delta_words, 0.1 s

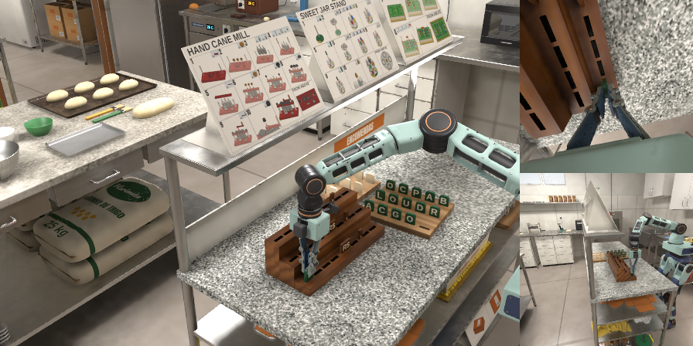R 101 969 1223, -1 100 0, 74 1 -68, 8. Base. Camera 1046, -2 48 88, 100 4 0

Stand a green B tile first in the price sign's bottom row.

R down 5 close 8 B500500500
